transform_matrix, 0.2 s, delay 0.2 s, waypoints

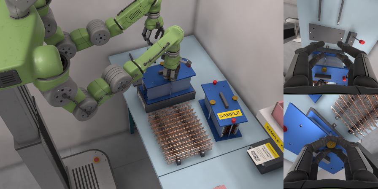R 595 -34 201, 0 0 -100, -71 -70 0, 0, tips 19 -6 146, 18 5 146, -18 6 146, -18 -5 146. L 600 219 236, 0 -1 -100, 99 16 0, 32, tips 19 24 147, 18 -24 146, -18 -24 146, -18 23 147. Base. Camera 147 -971 1278, 20 62 -76, 94 -33 -3
right matrix: 0.700 -0.714 -0.001 0.595 -0.714 -0.700 -0.002 -0.034 0.001 0.002 -1.000 0.201; gripper: 0.000; thumb: 0.019 -0.006 0.146; index: 0.018 0.005 0.146; middle: -0.018 0.006 0.146; ring: -0.018 -0.005 0.146
left matrix: -0.160 0.987 -0.001 0.600 0.987 0.160 -0.007 0.219 -0.007 -0.002 -1.000 0.236; gripper: 0.032; thumb: 0.019 0.024 0.147; index: 0.018 -0.024 0.146; middle: -0.018 -0.024 0.146; ring: -0.018 0.023 0.147
base: 0.000 0.000 0.000

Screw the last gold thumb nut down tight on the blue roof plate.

right matrix: -0.203 -0.979 0.000 0.594 -0.979 0.203 0.001 -0.033 -0.001 0.000 -1.000 0.202; gripper: 0.001; thumb: 0.019 0.007 0.140; index: 0.018 -0.013 0.136; middle: -0.018 -0.013 0.136; ring: -0.018 0.013 0.136
left matrix: -0.151 0.989 0.002 0.601 0.989 0.151 -0.007 0.219 -0.007 0.001 -1.000 0.236; thumb: 0.019 0.025 0.146; ring: -0.018 0.023 0.146
base: 0.001 0.000 0.000
